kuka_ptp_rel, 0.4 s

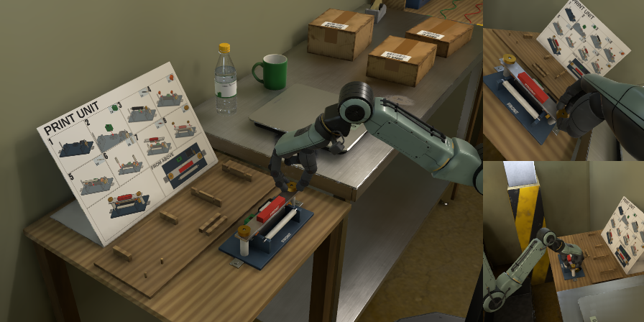R joints 20 -5 127 -9 -86 13, 485 -158 43, 0 0 -100, 82 -57 0, 16, tips 15 39 147, 31 73 149, 7 76 149, -13 50 69. Torso joints 718. Base. Camera 815 840 813, -17 -81 -56, -98 22 -2

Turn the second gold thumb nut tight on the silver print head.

PTP_REL {A1 -10.31, A2 4.48, A3 -4.82, A4 -21.12, A5 -12.67, A6 32.92}
GRIP(1.1)
SET_thumb({thumb_x 0.9, thumb_y 0.0, thumb_z -0.2})
SET_ring({ring_x 0.0, ring_y 0.6, ring_z -1.0})
